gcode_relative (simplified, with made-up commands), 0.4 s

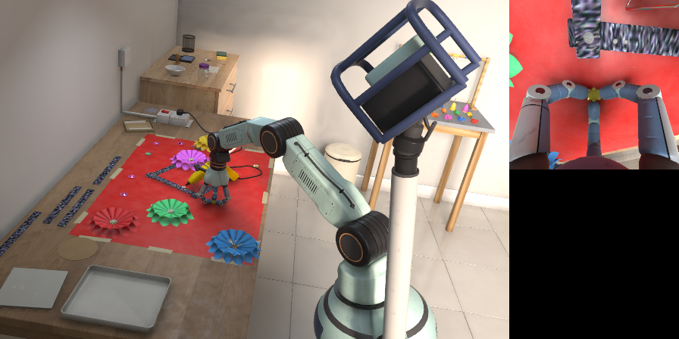R 433 -464 751, 1 -1 -100, -82 -58 -1, 19, tips 0 -18 132, 15 8 131, -15 8 132. Base. Camera 222 1124 1722, 4 -89 -45, -99 -11 13

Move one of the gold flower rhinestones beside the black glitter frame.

G91 G1 X-50.0 Y13.3 Z0.2 A0.3 B-0.1 C7.2 S19.8
M100 (thumb) 0.0 0.1 1.0
M100 (index) -0.1 0.2 0.9
